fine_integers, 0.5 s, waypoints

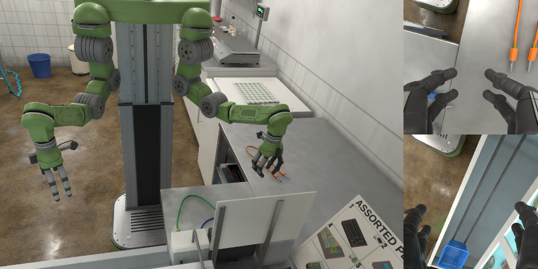R 442 -328 981, 0 0 -100, 90 44 0, 126, tips 18 -74 147, 18 74 147, -18 74 147, -18 -74 147. L 429 447 945, 1 0 -100, -24 97 -1, 40, tips 18 28 147, 18 -28 147, -18 -27 146, -18 28 146. Base. Camera 1242 -55 1694, -80 22 -55, 21 97 8
44238,-32775,98126,-16546,-26638,3,12610,1842,-7385,14667,1842,7367,14672,-1842,7368,14672,-1842,-7368,14672,42867,44653,94530,-3729,31064,-77,3976,1840,2763,14674,1842,-2813,14700,-1842,-2745,14649,-1842,2760,14642,0,0,0

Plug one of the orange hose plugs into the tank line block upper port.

44245,-32752,98133,-16547,-26638,9,12610,1842,-7381,14669,1842,7362,14674,-1842,7362,14674,-1842,-7362,14675,35667,52894,91876,-4933,31036,-67,3933,1884,2825,14682,1842,-2848,14713,-1842,-2789,14717,-1842,2799,14698,6,-8,-2
